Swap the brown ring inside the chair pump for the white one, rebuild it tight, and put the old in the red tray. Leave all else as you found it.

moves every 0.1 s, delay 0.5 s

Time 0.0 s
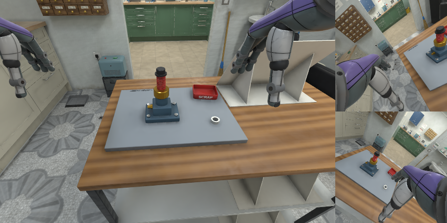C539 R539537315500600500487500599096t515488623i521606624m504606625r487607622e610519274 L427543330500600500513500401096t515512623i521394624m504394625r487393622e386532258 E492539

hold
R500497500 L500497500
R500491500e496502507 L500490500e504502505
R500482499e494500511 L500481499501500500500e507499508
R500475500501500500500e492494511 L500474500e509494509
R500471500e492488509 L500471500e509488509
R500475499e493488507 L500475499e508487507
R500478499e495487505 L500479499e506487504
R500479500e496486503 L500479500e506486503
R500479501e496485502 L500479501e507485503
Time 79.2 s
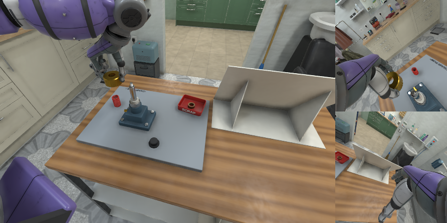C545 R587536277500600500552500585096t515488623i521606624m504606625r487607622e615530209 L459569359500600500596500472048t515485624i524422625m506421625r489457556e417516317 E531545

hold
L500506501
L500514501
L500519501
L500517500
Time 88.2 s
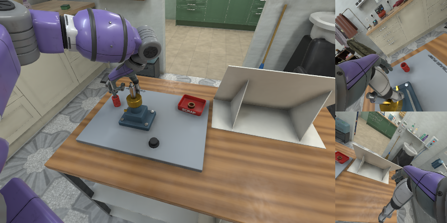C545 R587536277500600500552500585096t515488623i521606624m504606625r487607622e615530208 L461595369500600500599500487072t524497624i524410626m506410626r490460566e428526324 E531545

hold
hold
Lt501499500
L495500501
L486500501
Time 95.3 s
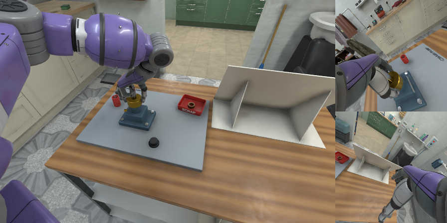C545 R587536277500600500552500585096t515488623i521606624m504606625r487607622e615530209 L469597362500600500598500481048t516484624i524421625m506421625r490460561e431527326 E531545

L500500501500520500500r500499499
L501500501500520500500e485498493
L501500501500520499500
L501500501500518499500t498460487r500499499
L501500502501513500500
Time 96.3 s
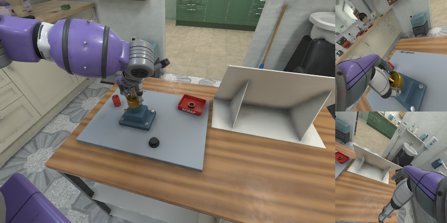C545 R587536277500600500552500585096t515488623i521606624m504606625r487607622e615530209 L469597362500600500564500423047t521484625i523422625m505423625r490457556e417527320 E531545

L502500501500508500500t491460487
L502500501501509499500
L500500500500499500500
Lt489460486
hold
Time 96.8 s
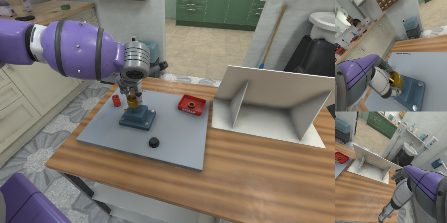C545 R587536277500600500552500585096t515488623i521606624m504606625r487607622e615530209 L469597362499600500555500417047t521484625i523422625m505423625r490457556e415527318 E531545

hold
hold
Lt497470492i499515497m501515495
Lt496489499i500505500m501505499
Lt500501500i500499500m500499500
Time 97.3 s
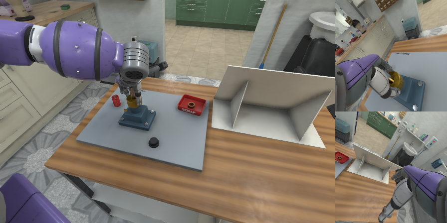C545 R587536277500600500552500585096t515488623i521606624m504606625r487607622e615530209 L469597362499600499555500417047t519484624i524422625m505423625r490457556e414527317 E531545

L500498500500503500500t499501500i500499500m500499500
L500489500500507500500t499501500i500498500m500498500
L500477500500511500500t499501500i500498500m500498500
L500461500500516500500t498505499i500495500m500495500r500501502
L499450501500521500500t497506500i500495500m501495500r500501505
L495448504500524500500t497504500i500498500m501497500r500503506
L488452510500526500500t497500500r500502506
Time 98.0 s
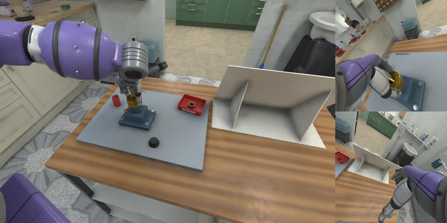C545 R587536277500600500552500585096t515488623i521606624m504606625r487607622e615530209 L469596362499600499553500415052t520487625i524420625m505421626r490457556e414527317 E531545

L475472521500526500500i500501500m501500500r500501505
L464494531500527500500r500500504
L462519532500526500500
L466534528500527500500
L472546522500526500500
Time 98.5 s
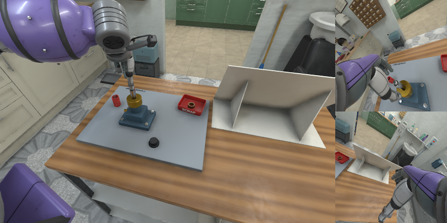C545 R587536277500600500552500585096t515488623i521606624m504606625r487607622e615530209 L468575363499600500522500402062t517493624i524415626m506416626r490460561e404526310 E531545

L478552518500525500500
L481552516500523500500
L482551515500522500500
L485540512501518500500
L489529508501513500500
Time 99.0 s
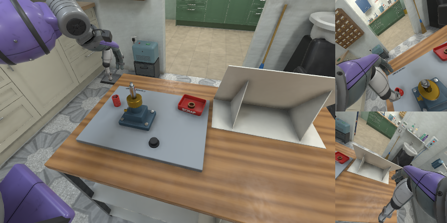C545 R587536277500600500552500585096t515488623i521606624m504606625r487607622e615530209 L452578377499600500475500403061t515491624i524415626m506416626r490460566e394532300 E531545

L495516504
L499506501500502500500
L500501500
hold
L500502500t500497500i500502500m500503500
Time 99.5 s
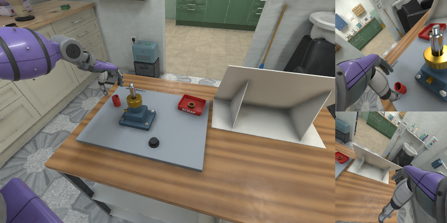C545 R587536277500600500552500585096t515488623i521606624m504606625r487607622e615530209 L443601384499600500442500419061t515491624i524415626m506416626r490460566e395535301 E531545

L500507500500499500500t500495500i500508500m500505500
L500513501t500495500i500505500m500505500
L500520501500499499500t499495500i500505500m500506500
L500523501500499499500t499496500i500504500m500505500
L500521500500499500500t500496500
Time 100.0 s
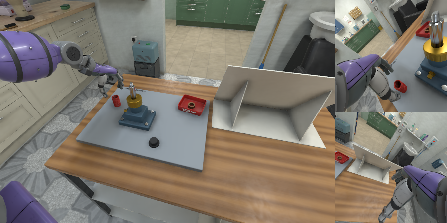C545 R587536277500600500552500585096t515488623i521606624m504606625r487607622e615530209 L442604385499600500439500421061t515491624i524416626m506416626r490460566e396535303 E531545

L500515500m500502500
L500509500t501488498i499506499m500507498r500500498
Lt500499500i500501500m500501500r500500501
Li500499500m500498500r500500501
Lr500500501
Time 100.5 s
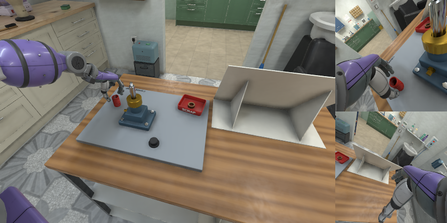C545 R587536277500600500552500585096t515488623i521606624m504606625r487607622e615530209 L442612385500600500440500420045t515484624i524424626m506424626r490460566e398536304 E531545

Lt500498500i500503500m500503500
Lt500495500i500505500m500505500
Li500505500m500505500
Lt500496500i500505500m500505500
Lt500496500i500505500m500505500
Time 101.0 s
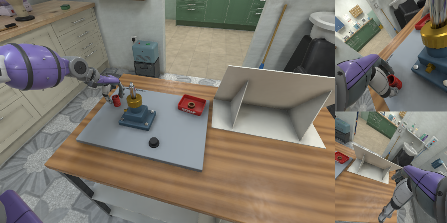C545 R587536277500600500552500585096t515488623i521606624m504606625r487607622e615530209 L442615385500600500441500420039t515480624i524426625m506426625r490460566e399537306 E531545

Li500505500m500505500
Lt500501500i500501500m500505500
Lt500497499i500502499m500501499
Lt501491498i499504498m500502498r500500498
Lt501488497i499505498m500503498r500500497
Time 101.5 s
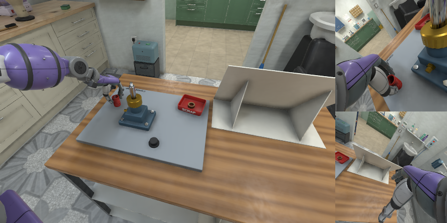C545 R587536277500600500552500585096t515488623i521606624m504606625r487607622e615530209 L442615385500600500441500420029t515476624i524432625m506432625r490460566e399537306 E531545

L500498500t501489498i499505499r500500497
L500490500m500504499r500500497
L501478500i499506499r500500497
L502464499r500500497
L504453497m500505498r500500497
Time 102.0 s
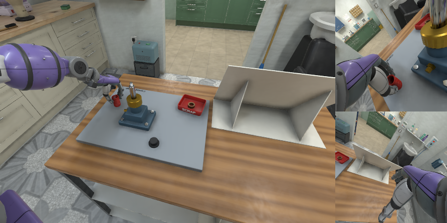C545 R587536277500600500552500585096t515488623i521606624m504606625r487607622e615530209 L442615385500600500441500420025t515475624i524434625m506435625r490460565e399537305 E531545

L508449493t500488497i499507498m500506498r500499497
L512448490t501487497i499508498
L515449488r500499498
L516449487r500499498
L517450486
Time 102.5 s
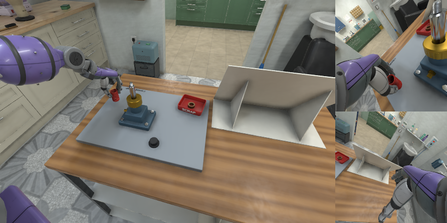C545 R587536277500600500552500585096t515488623i521606624m504606625r487607622e615530209 L442605385500600501441500419025t515474624i524434625m506435625r490460560e397536303 E531545

L519452484
L526460479t501486496r500499499
L533469473
L536484470
L535495470
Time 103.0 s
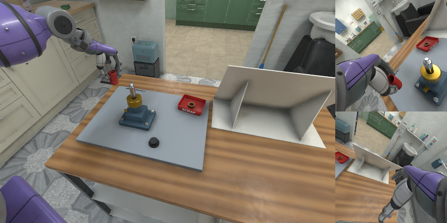C545 R587536277500600500552500585096t515488623i521606624m504606625r487607622e615530209 L449579379500600501441500419024t515474624i524434625m507435625r490458556e393534299 E531545

L526507478
L515512488
L506511495
hold
hold
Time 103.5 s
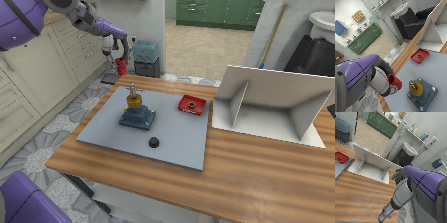C545 R587536277500600500552500585096t515488623i521606624m504606625r487607622e615530209 L462563368500600501441500419024t515474624i524434625m507435625r490457555e394532300 E531545

hold
L499505501
L499511501
L499513500
L500511500
L500511500
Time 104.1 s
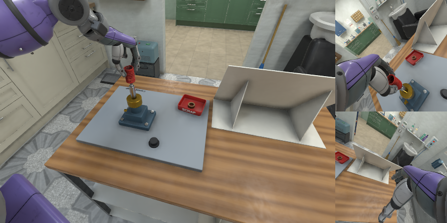C545 R587536277500600500552500585096t515488623i521606624m504606625r487607622e615530209 L469567362500600500441500419024t515474624i524434625m507435625r490457555e394532300 E531545

L500513500
L500518499
L500523499
L500523500
L499518500
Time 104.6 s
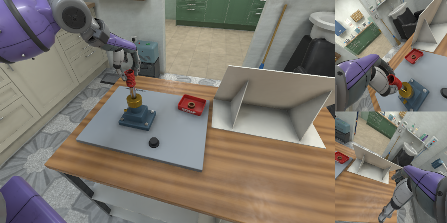C545 R587536277500600500552500585096t515488623i521606624m504606625r487607622e615530209 L469571362500600500441500420024t515474624i524434625m507435625r490457555e394532300 E531545

L500512500
L500508500
L500504500
hold
hold
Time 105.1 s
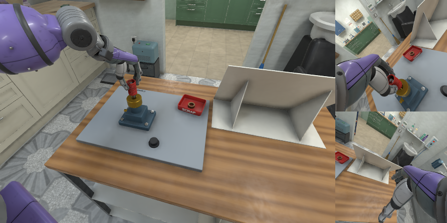C545 R587536277500600500552500585096t515488623i521606624m504606625r487607622e615530209 L469581362500600500441500420024t515474624i524434625m507435625r490457555e393534299 E531545

hold
hold
hold
hold
L500500500t501493499i499504499m500503499
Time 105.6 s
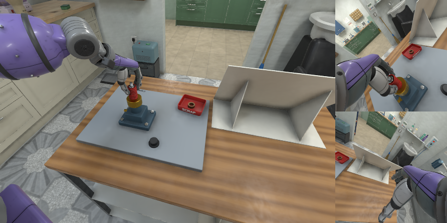C545 R587536277500600500552500585096t515488623i521606624m504606625r487607622e615530209 L469585362500600500441500420024t515474624i524434625m507435625r490457555e393534299 E531545

L500500500500499500500t501500500i500501500m500501500
L500500500500500500500t500501500i500499500m500499500
L500498500500500500500t500501500i500498500m500498500
L500488500500495500500t500501500i500497500m500497500
L501476499500488500500t500502500i500497500m500497500
L504465494500479500500t500508500i500492500m500491500r500501504
L509461486500472500500t500507500r500501505
L519473471500469500500t500504500r500501506
L526495460499469501500r500501506
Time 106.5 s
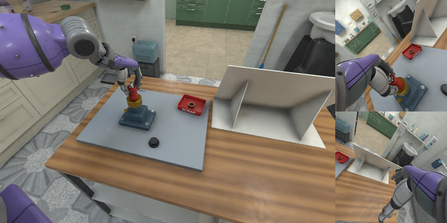C545 R587536277500600500552500585096t515488623i521606624m504606625r487607622e615530209 L469585362500600500441500419028t515476624i524433626m507434625r490457555e393534299 E531545

L526519458500468501500r500501505e530492531
L522535465500468501500e536495533
L518546471500468500500r500501502e541501533
L515552476499470500500e545510531
L513553479499471500500e547516528
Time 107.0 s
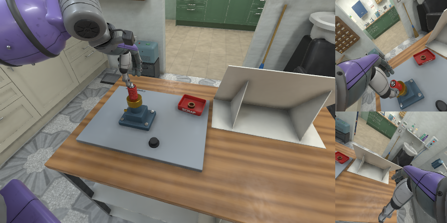C545 R587536277500600500552500585096t515488623i521606624m504606625r487607622e615530209 L472570356501600500474500403044t515483624i524424626m507424625r490458560e396532303 E531545

L512552480500473500500
L510539485500478500500
L507525490500485500500
L503515494500492500500
L501506498500497500500
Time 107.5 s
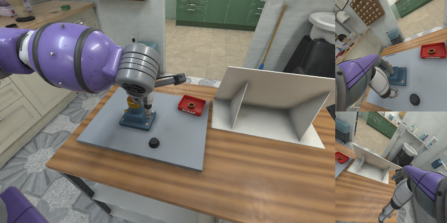C545 R587537277500600500552500585096t515488623i521606624m504606625r487607622e615530208 L484591338500600500534500406044t515483624i524424626m507424625r490460566e415532319 E531545

hold
L500499500
L500501500i500501500
L500509500t500495500i500503500m500502500r500500499
L501519500t500498500i500501500m500501500r500499500
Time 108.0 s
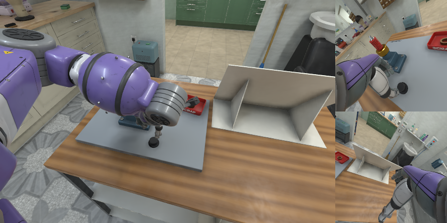C545 R587535276500600500552500585096t515488623i521606624m504606625r487607622e615529209 L487605332500600500559500420044t515483624i524424626m507424625r490460566e431539326 E531545

L501526500
L501528501r500500501
L500527500e505509500
L500521500
L500512500
hold
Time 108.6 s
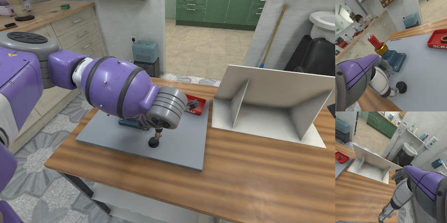C545 R587535276500600500552500585096t515488623i521606624m504606625r487607622e615529209 L487608332500600500560500420040t515480624i524426626m507425625r490460565e432541326 E531545

hold
hold
Lt500495500i500506500m500505500
hold
Li500506500m500505500
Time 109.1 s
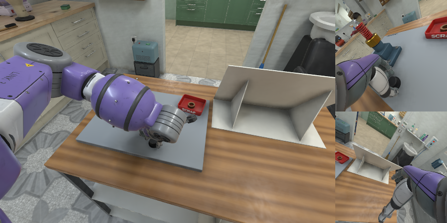C545 R587535277500600500552500585096t515488623i521606624m504606625r487607622e615530209 L487620332500600500560500420041t515481624i524425626m507425625r490460566e434547326 E531545

Lt500496500i500506500m500505500
Lt500496500i500506500m500505500
Lt500496500i500506500m500505500
Lt500501500i500501500m500505500
Lt500495499i499503499m500502499r500500499
Lt501487497i499506498m499504498r500500497
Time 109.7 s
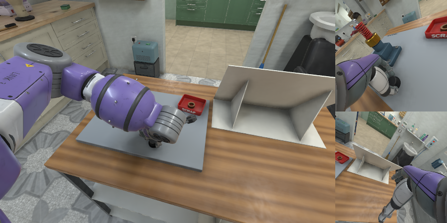C545 R587535277500600500552500585096t515488623i521606624m504606625r487607622e615530209 L487620332500600500560500420031t515476624i524431626m507430625r490460566e434547326 E531545

Lt501481495i499508497m499505497
L500495500t501486496i499507498m500505498r500500497
L500485500t501486497i499508498m500506498r500500497
L500471501500499500500r500500497
L499459502500497500500r500500497
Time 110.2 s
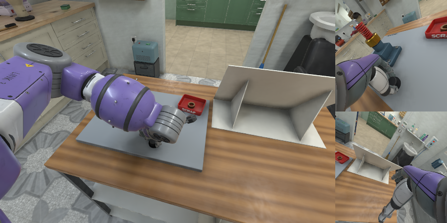C545 R587535277500600500552500585096t515488623i521606624m504606625r487607622e615530209 L487620332500600500560500420025t515476625i524436626m507435626r490460566e434547326 E531545

L497451506500493500500e494476500
L493449510499487501500t502483495i498509497m500507497r500499497e497466501
L492449514499482501500t502481494i498510497m500508497e501458501
L490450517500478500500r500499498e501454498
Re500497498 L489448518500477500500r500499498e501454495
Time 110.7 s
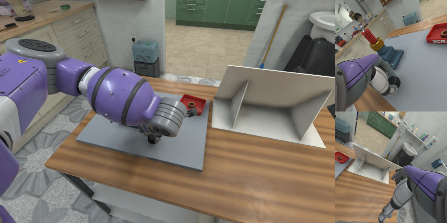C545 R587535277500600500552500585096t515488623i521606624m504606625r487607622e615530209 L487612332500600500560500420022t515473624i525436626m506435625r490460561e433544326 E531545

L488449519500476500500e502456493
Re500503502 L485458523499476501500e502462492
L481463532500475501500e502465491
L477478538500475501500e502482495
L475489541500477500500e502495499
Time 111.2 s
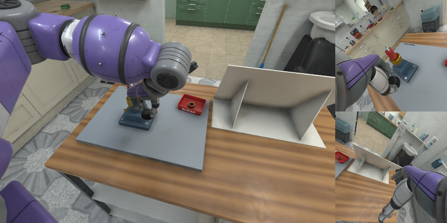C545 R587536277500600500552500585096t515488623i521606624m504606625r487607622e615530209 L483587339501600500580500440022t515473624i524437626m506435625r490459557e431528326 E531545

L478501535501483500500e502504502
L486511522501489501500
L494513510501495501500
L498507504
hold
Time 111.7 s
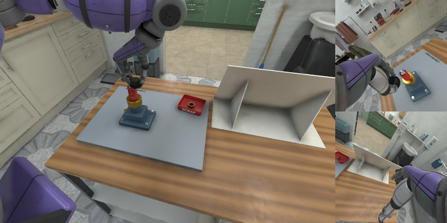C545 R587536277500600500552500585096t515488623i521606624m504606625r487607622e615530209 L475569352500600499597500476022t515473624i524437626m506435625r490458556e431510322 E531545

Lr500499500
hold
L501501500
L501503500
L500505500
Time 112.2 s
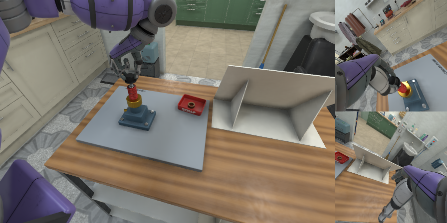C545 R587535277500600500552500585096t515488623i521606624m504606625r487607622e615530209 L469572362500600500600500493022t515473624i524437626m506435625r490458556e432512323 E531545

L500506499
L500506499
L500505500
L500505500
L500506500
L500504500
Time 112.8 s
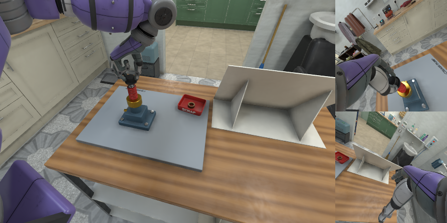C545 R587536277500600500552500585096t515488623i521606624m504606625r487607622e615530209 L469573362500600500600500493022t515473624i524437626m506435625r490457556e432512323 E531545

hold
L500500500
hold
hold
hold
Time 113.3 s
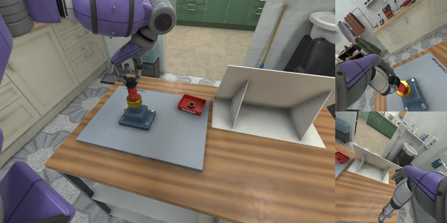C545 R587536277500600500552500585096t515488623i521606624m504606625r487607622e615530209 L469576362500600500600500493022t515472624i524436626m506435625r490457556e432513323 E531545

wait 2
L501500500500506500500
L501500500500513500500
L500500500500524500500i498511497
L500501500500534500500
L500501500500543500500e469502487
L500501500499549499500
L501501500499551500500e457520481
L500501500500552500500
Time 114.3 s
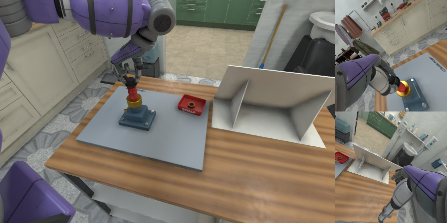C545 R587536277500600500552500585096t515488623i521606624m504606625r487607622e615530209 L469576362500600500599500485022t516472624i524436626m506435625r490457556e431513323 E531545

L500501500500552500500
L500501500500552499500
L500501500500552499500
L500501500500552499500
L500501500500552500500
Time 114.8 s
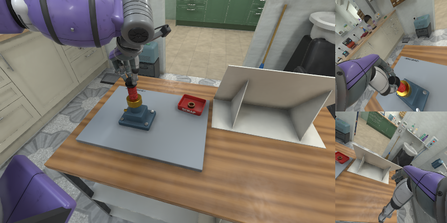C545 R587535277500600500552500585096t515488623i521606624m504606625r487607622e615530209 L469576362500600499562500421022t516472624i524436626m506435625r490457556e415517316 E531545

L500501500500550500500
L500501500500550500500
L500501500500550500500
L500501501500551500500
L500501501500550500500
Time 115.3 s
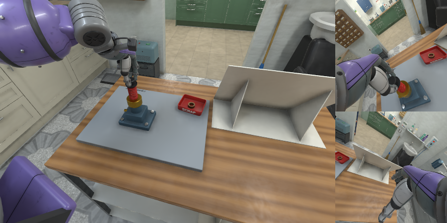C545 R587536277500600500552500585096t515488623i521606624m504606625r487607622e615530209 L469576362500600500474500403022t515473624i524437626m506435625r490457556e396530303 E531545

L500500501500535499500
L501500500500517500500
hold
hold
L504500501t499484495i498509497m500505498
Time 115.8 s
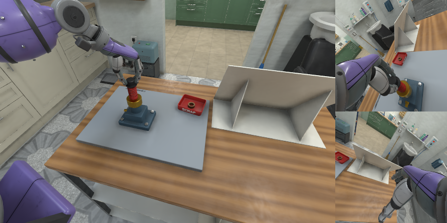C545 R587536277500600500552500585096t515488623i521606624m504606625r487607622e615530209 L469576362500600500409500459022t516473624i524437626m506436625r490457556e395531302 E531545

L507500501t500493499i499504499m500502500
L508500504500495500500t500499500i500499500m500499500
L507500507500489500500t500499500i500497501m500497501
L507501508500486500500t500497499i501496500m500496500
L507501508500485500500t499496499i500496500m500496500
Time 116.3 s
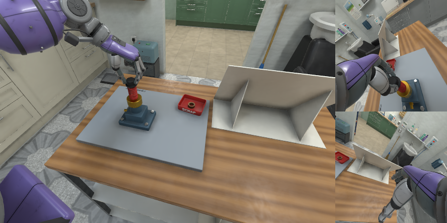C545 R587536277500600500552500585096t515488623i521606624m504606625r487607622e615530209 L469576362500600500401500489022t517473624i524437626m506436625r490457556e399530305 E531545

L507501508500485500500t498495499i500494500m500495500
L507501509501485500500t498497499i500488500m500490500r500502505
L508501508501486500500t497495499r500501505
L508501508500486500500t498492499i500493500m500494501r500501505
L507500506500485500500t500489499i499498500r500501505
